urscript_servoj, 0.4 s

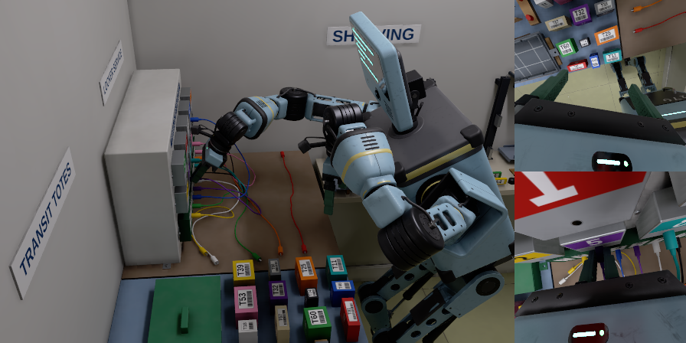R joints 124 23 -87 75 65 -75 55, 717 -132 188, 58 0 -81, -1 -100 -1, 13. L joints 149 49 -76 117 126 -111 49, 356 214 334, 0 -1 -100, -48 -88 1, 110. Torso joints 380. Base. Camera 626 1226 1056, -6 -84 -53, -100 8 -1
servoj([2.1699, 0.4048, -1.5155, 1.3104, 1.1359, -1.3011, 0.9624]) # right
rq_move(224) # right
servoj([2.5951, 0.8563, -1.3276, 2.0507, 2.2063, -1.9322, 0.8615]) # left
rq_move(0) # left
set_torso([0.380])
set_base([0.000, 0.000, 0.0000])

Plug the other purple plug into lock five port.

servoj([2.1700, 0.4064, -1.5158, 1.3146, 1.1356, -1.3023, 0.9649]) # right
rq_move(180) # right
set_base([0.000, 0.000, 0.0001])
